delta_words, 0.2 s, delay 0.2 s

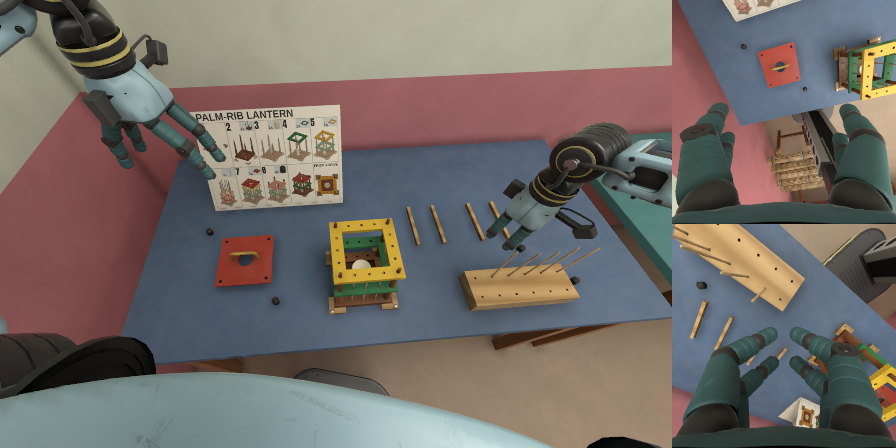R 347 478 285, -1 100 0, -77 -1 -64, 12, tips 19 -14 131, 19 14 131, -19 14 131, -19 -14 131. L -249 284 307, 0 100 0, 98 0 -17, 112, tips 19 66 131, 19 -66 131, -19 -66 131, -19 66 131. Base. Camera 719, 0 84 55, 100 0 0

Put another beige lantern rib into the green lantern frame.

R right 56 down 23 away 5 tipright 1 open 1i500500500m500500500r500500500 L right 0 B500500500
